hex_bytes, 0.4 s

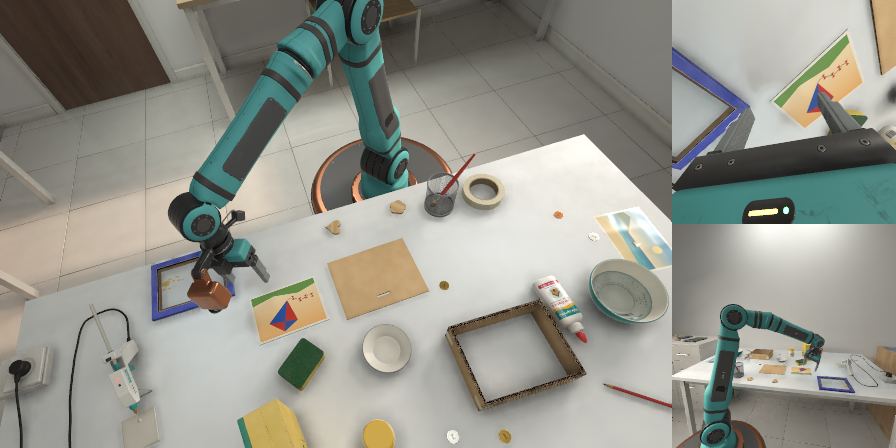R -299 811 410, 22 96 -15, 96 -24 -13, 88. Base. Camera 890, -8 82 56, 99 10 0

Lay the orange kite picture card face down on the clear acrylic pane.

668B1F95F9FC996390322800800800
